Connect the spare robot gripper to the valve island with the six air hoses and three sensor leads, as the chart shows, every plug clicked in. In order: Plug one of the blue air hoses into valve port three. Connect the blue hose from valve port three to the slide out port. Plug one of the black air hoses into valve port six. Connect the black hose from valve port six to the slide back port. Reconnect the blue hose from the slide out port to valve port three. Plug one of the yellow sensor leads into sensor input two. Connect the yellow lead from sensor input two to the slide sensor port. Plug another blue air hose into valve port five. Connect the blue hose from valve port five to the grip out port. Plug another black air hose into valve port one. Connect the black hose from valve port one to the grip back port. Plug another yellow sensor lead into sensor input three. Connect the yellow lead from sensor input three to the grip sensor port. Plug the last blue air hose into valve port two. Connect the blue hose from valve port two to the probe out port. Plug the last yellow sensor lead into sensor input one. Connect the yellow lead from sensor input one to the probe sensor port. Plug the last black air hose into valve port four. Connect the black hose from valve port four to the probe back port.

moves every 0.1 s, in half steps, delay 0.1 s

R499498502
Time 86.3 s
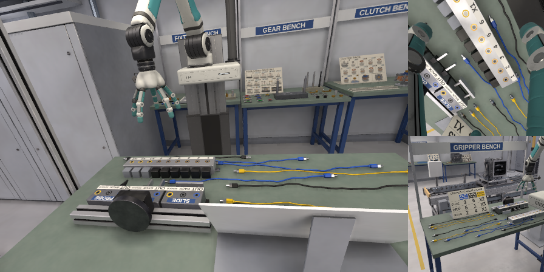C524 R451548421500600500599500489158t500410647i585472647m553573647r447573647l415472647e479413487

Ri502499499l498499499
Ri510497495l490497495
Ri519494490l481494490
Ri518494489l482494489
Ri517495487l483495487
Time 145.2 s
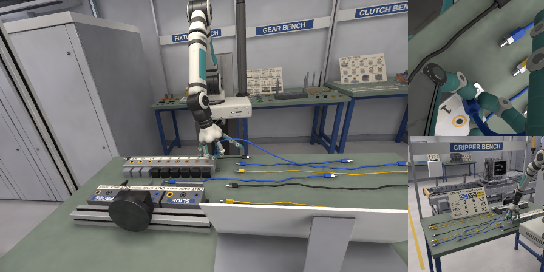C524 R506606425524597496483500401005t500491629i600468640m508505629r490508631l411471645e502463487

Rt500503500i499500500m495498497r508498497
hold
Rt500502500r507502500
Rt500504498i496501502m496496497r508499498
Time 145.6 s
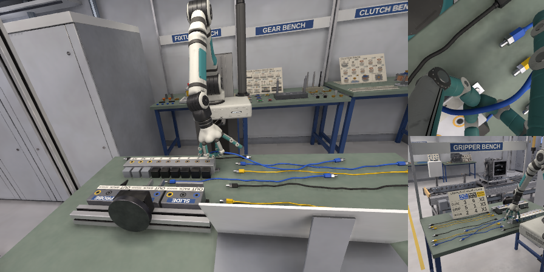C524 R506606425524597496483500401000t500494628i599468641m505506629r491503628l411471645e502463487

R503498502t500498505i514495489m500501504r503504504l476493484
R512496501500500503500t500500505m499499504r504502504
Rt500501503m498498502r505501502l482494486
R503496502t500504501m496495501r506497502
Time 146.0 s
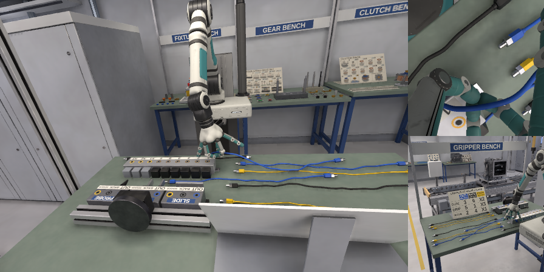C524 R508606425523597496484500401001t500494632i610464632m506507634r493506633l391465633e503463487

Rt500505500m495494500r506496501
Rt500506500m494493498r507495499
Rt500503497m496496497r505497497
Rt500508492i498501501m492491492r509493493l499500499
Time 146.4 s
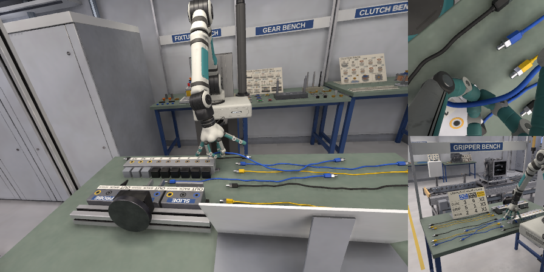C524 R508605425523597496484500401000t500495636i612463630m506506638r493505638l390464632e503462487

R502498501t500512488i495502504m490488488r511489489l502501502
R512498504500500503500t500514486i494502505m489487486r512488487l505502504
R533500510502500514500t500514487i494502505l506502505
R550502517505500524500i494502505m489488487l505502504
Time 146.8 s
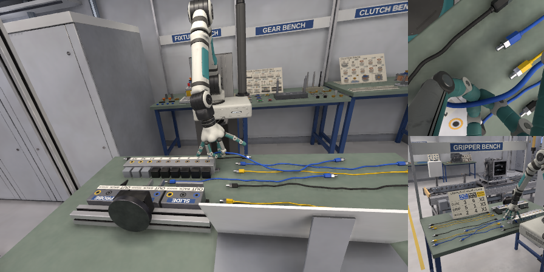C524 R510606425521598497483500401000t500495635i607465634m505504637r494504637l394466636e505462488

R557506521504500528500i494502505r512489488l506502504
R548516519503500525500i494502504l503501502
R530530513502500517500i494502504l503501502
R512540507i494502504l504501503
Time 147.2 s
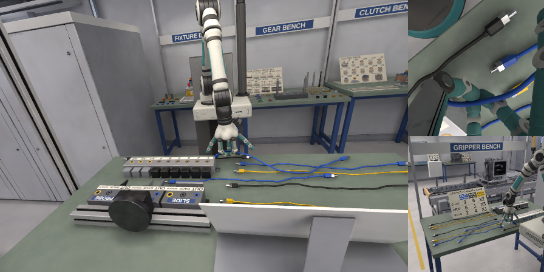C524 R521610429501600500484500401000t500495635i599468640m505504637r494503637l400468640e513463486

R502538504i494502503
R499528502500500500500l502500501
R499518502i497501502l498499499
R499510502t500512488i499500500m490489488r511490489l497499498
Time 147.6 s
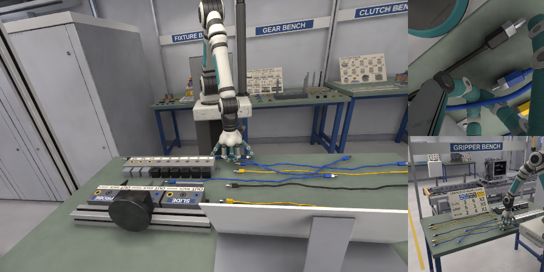C524 R521616429500600500484500401000t500495635i593470643m505504637r494503637l403469642e514466480

Rt500501494i507498496m498499493r504500493l495498497
Rt500485498i515495489m507512496r494513497l491497493
Rt500479499i516495489m510517499r490519498l488496490
Rt500480501i512496491m509515499r490517500l488496490
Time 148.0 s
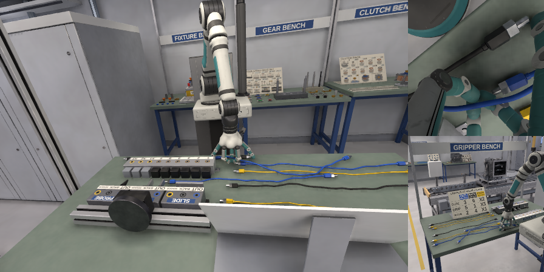C524 R521617429500600500484500401010t500487632i602467637m508510633r492509633l399467639e514466480

Ri507498494m507510499
Ri504499496l493498494
hold
hold
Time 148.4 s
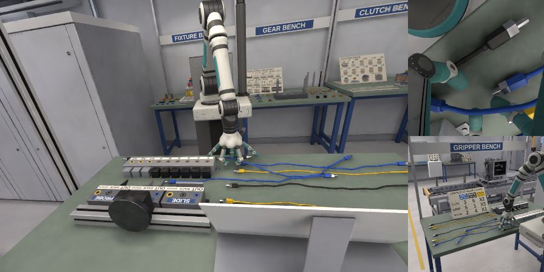C524 R521617429500600500484500401040t500472633i612464630m516522632r483522633l388464630e514466480

hold
hold
R498492499t500498500m501502500r499502499
R496486495t500499500m501501500
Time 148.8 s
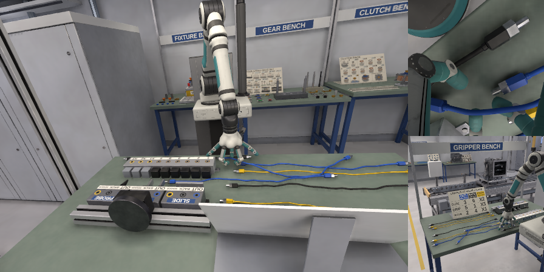C524 R521617429500600500484500401042t500471633i613464629m517523632r483523633l387463629e514466480

R496482492t500496502m503504502r498504502
R497480490t500493506m504506506r496506506
R497480490t500490509m506508509r495507509
R496482492t500489511m504506509r496506509
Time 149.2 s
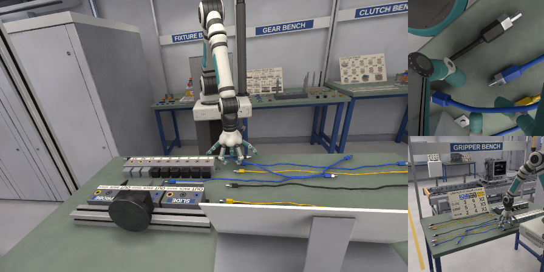C524 R521613427500600500484500401054t500465637i613464629m520528636r480528637l387463629e513465482

R496488495t500491508m506507508r494508508
Rm504505505
hold
hold
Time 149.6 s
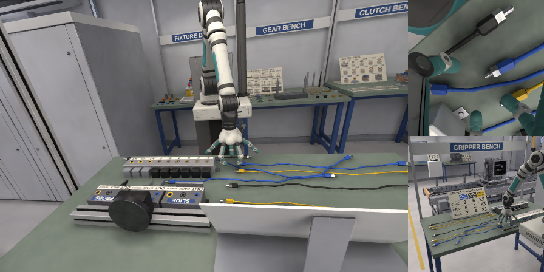C524 R520612426500600500484500401075t500455647i613464629m527537646r473537646l387463629e513465483

hold
hold
hold
R499490502t500501500
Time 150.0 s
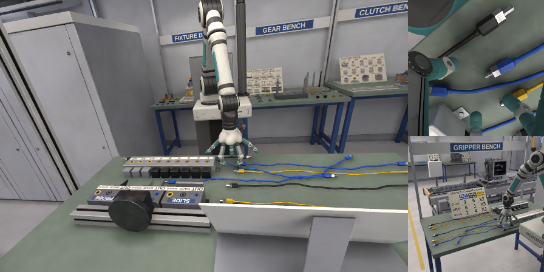C524 R520612426500600500484500401076t500455647i613464629m527537646r473537646l387463629e513465483

R498482503500502500500t500505496m498497498r502497498
R495474504500506500500m497496497
R491470506500510500500t500505494m497496496r503496496
R483472512500520500500t500505495m496495494r504495494
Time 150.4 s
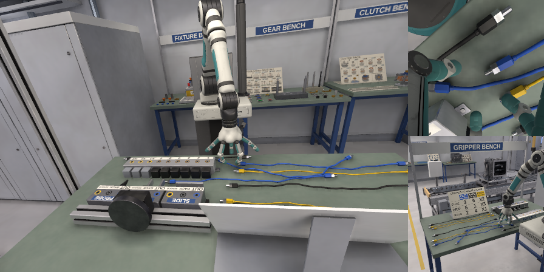C524 R520608426500600500481500402068t500459643i613464629m525534644r475535644l387463629e512463487

R477478518500532500500t500505494m496495493r504495493
R469488524500542500500t500507492m495494491r505494491
R464494528500548500500t500504494
R461498528500552500500t500506497m497495496r503495496
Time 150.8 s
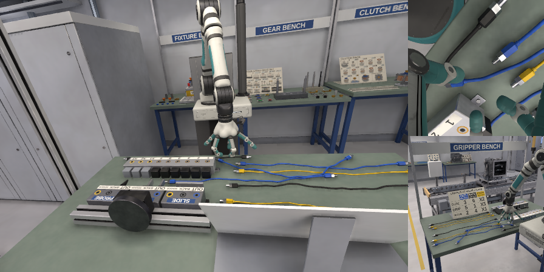C524 R515604430500600500456500410050t500467634i613464629m519527635r481527635l387463629e510460492

R461498528500552500500t500506499r502496499
R465500526500548500500t500506500m497496500r502496500
R470498523500540500500t500504500m497496500r503496500
R477498518500530500500t500496501i499500501m498498499r502498498l501500500
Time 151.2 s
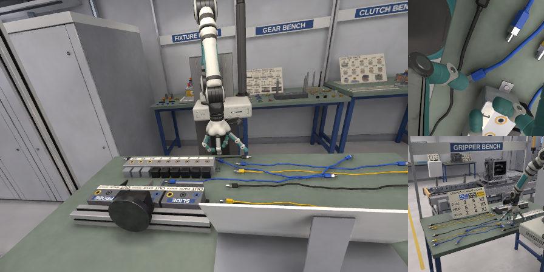C524 R507604435500600500427500432039t500474633i613464629m516522633r483523633l387463629e508459496

R484498511499518502500t500494500i500500501m499499500r501499500l501500500
R492500507499508502500t500498500m499499500r501499500l499500499
R498500503500502500500t500505500
Rt500505498i499500501m499498499r501498499l500500501
